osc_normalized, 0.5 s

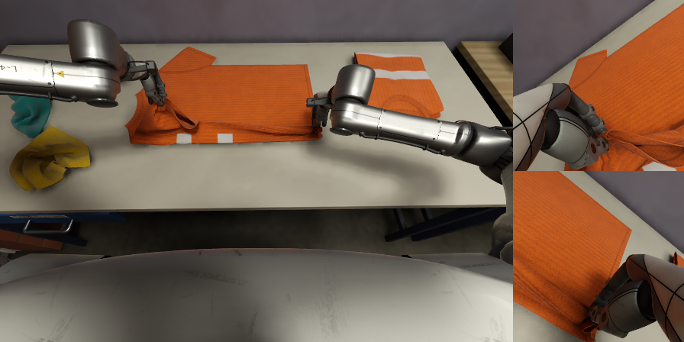R 579 -196 881, -14 0 -99, 99 2 -14, 0, tips 19 53 131, 20 61 136, 6 58 135, -11 53 131. L 595 285 964, -12 -3 -99, -99 -5 12, 0, tips 18 -49 132, 26 -62 135, 7 -59 135, -11 -55 131. Base. Head 0 62. Camera 120 0 1429, 47 0 -89, 0 -100 0

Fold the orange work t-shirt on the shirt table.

[0.065, -0.001, -0.020, -0.001, 0.056, -0.013, 0.99, 0.000, 0.000, 0.000, 0.000, 0.000, 0.000, 0.000, 0.000, 0.000, 0.000, 0.000, 0.000, 0.291, 0.004, -0.091, 0.003, 0.052, 0.149, 1.00, 0.000, 0.000, 0.000, -0.001, 0.008, 0.004, -0.003, 0.006, -0.002, 0.002, 0.007, 0.000, 0.000, 0.000, 0.000, 0.000, 0.000]
